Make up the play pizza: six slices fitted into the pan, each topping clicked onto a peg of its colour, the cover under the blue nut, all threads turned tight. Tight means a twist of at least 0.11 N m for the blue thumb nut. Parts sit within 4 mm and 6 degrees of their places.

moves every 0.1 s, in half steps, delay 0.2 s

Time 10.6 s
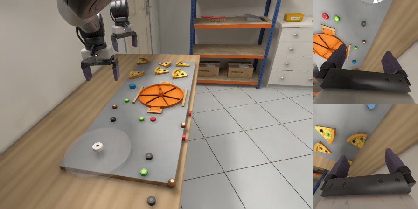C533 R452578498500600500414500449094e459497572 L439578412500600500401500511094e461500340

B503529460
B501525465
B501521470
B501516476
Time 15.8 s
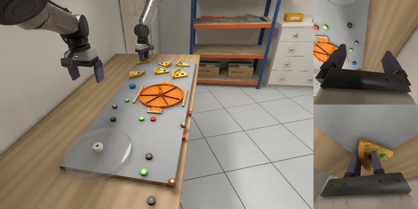C533 R468618561500600500431500427030e507504583 L428578412500600500404500530094e435500337

R500432500
R502412493500504500500
R509426456499520498500e517464518
R515458413499536498500e496494501
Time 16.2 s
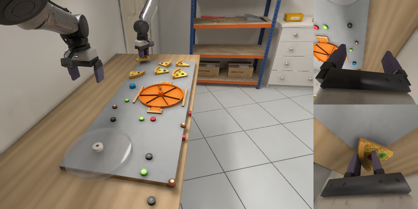C533 R468607561499600500431500428030e513496588 L428578412500600500404500530094e435500337

R520484384500546500500
R522496378500554500500
R522500378500560500500
R520500378500566500500
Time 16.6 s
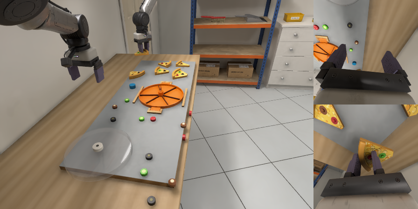C533 R470599545500600500417500445030e512496587 L428578412500600500404500530094e435500337

R520500378498572501500
R520502378498574501500e473568454
R522502378499578498500e472574443
R520500378499580498500e478580436
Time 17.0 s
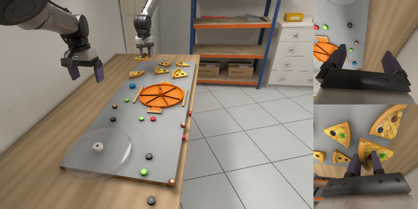C533 R474599519500600500401500490030e506509580 L428578412500600500404500530094e435500337

R522500378500580500500e484584428
R522500380501580502500e490586420
R522500378498580501500e498586409
R520500378498580501500e506582401
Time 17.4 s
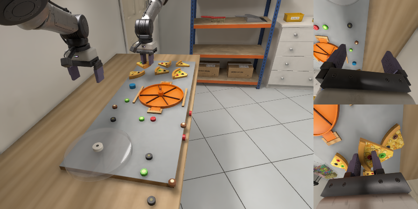C533 R479599490500600500415500553030e501531562 L428578412500600500404500530094e435500337

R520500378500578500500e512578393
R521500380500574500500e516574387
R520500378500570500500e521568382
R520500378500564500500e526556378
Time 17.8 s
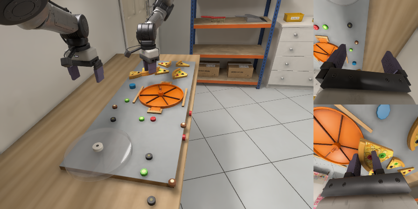C533 R482599467500600500452500588030e501544546 L428578412500600500404500530094e435500337

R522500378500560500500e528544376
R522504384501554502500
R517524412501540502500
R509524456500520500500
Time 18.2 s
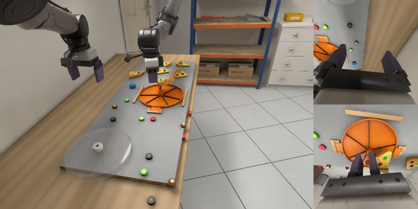C533 R487599437500600500504500600019e508558513 L428578412500600500404500530094e435500337

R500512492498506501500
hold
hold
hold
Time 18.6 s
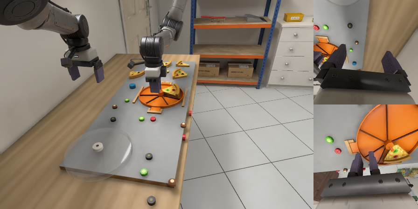C533 R488603429500600500518500598019e510559507 L428578412500600500404500530094e435500337

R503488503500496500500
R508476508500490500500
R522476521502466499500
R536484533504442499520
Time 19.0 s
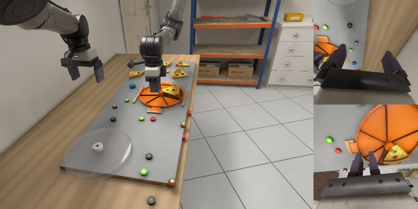C533 R489601429500600500516500599019e510559508 L428578412500600500404500530094e435500337

R542492540504428499500
R539496537503424497500e461478540
R536498533504422499500e455474533
R534500532504420499500e456474527
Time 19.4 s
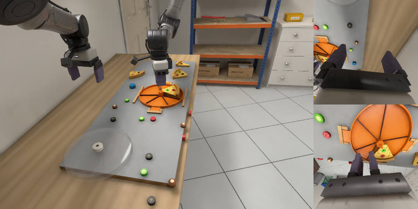C533 R495598435500600501480499598019e507557515 L428578412500600500404500530094e435500337

R536502532506420498500e458474522
R534504532504420501500e457474518
R533508530502420501500e459474516
R534518532504422501500e461476511
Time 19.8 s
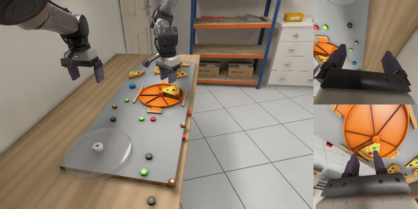C533 R504598443498600505424496565039e495550522 L428578412500600500404500530094e435500337

R530532527504426501500e468478503
R522544521502432501500e474482497
R514542513501456502500e486490496
R506534507500480500500
